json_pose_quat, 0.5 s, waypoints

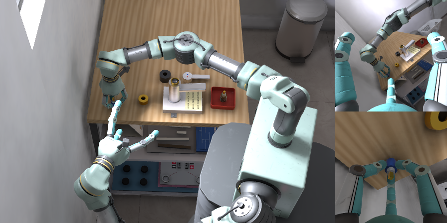R 645 -219 36, 1 -1 -100, -67 74 -1, 23, tips 0 -19 147, 16 9 147, -18 10 147. L 461 42 335, -11 -99 -7, -99 11 -2, 142, tips 0 82 147, 71 -41 147, -71 -41 147. Base. Camera 126 766 1535, 17 -55 -82, -95 -31 1
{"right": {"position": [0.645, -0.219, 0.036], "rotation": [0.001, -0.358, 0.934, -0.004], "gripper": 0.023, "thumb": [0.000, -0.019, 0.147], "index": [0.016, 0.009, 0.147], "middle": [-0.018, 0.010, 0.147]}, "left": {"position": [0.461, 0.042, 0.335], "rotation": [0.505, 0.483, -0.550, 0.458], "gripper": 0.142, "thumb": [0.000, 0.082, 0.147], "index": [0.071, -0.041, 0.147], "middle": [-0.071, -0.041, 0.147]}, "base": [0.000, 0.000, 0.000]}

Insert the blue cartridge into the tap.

{"right": {"position": [0.643, -0.221, 0.074], "rotation": [0.000, -0.410, 0.912, -0.003], "gripper": 0.004, "thumb": [0.000, -0.004, 0.140], "index": [0.002, 0.001, 0.139], "middle": [-0.001, 0.000, 0.139]}, "left": {"position": [0.462, 0.042, 0.335]}, "base": [0.001, 0.000, -0.001]}
